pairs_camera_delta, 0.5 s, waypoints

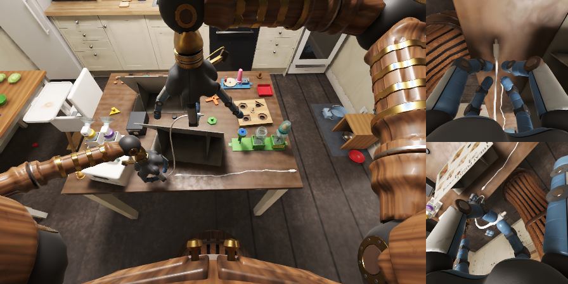R -50 -79 549, 0 54 84, -1 84 -54, 6, tips 0 -12 163, 129 0 171, 0 13 163, -116 0 177. L -270 164 937, 17 53 83, -69 -54 49, 32, tips 0 26 178, 25 0 179, 0 -25 179, -25 0 179. Base. Head 0 57. Camera 939, 0 -54 -84

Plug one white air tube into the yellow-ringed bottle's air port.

R: position x=+0 y=+0 z=+0 grip=-6 thumb thumb_x=+0 thumb_y=+4 thumb_z=-3 index index_x=+0 index_y=+0 index_z=+0 middle middle_x=+0 middle_y=-6 middle_z=-4 ring ring_x=+0 ring_y=+0 ring_z=+0 | L: position x=+4 y=+20 z=+28 rotation rx=-0.2 ry=+0.0 rz=-1.2 grip=+1 thumb thumb_x=+0 thumb_y=-1 thumb_z=+0 index index_x=+0 index_y=+0 index_z=+0 middle middle_x=+0 middle_y=+0 middle_z=+0 ring ring_x=+0 ring_y=+0 ring_z=+0 | base forward=+0 left=+0 turn_left=+0.0 | head pan=-0.1 tilt=+0.0
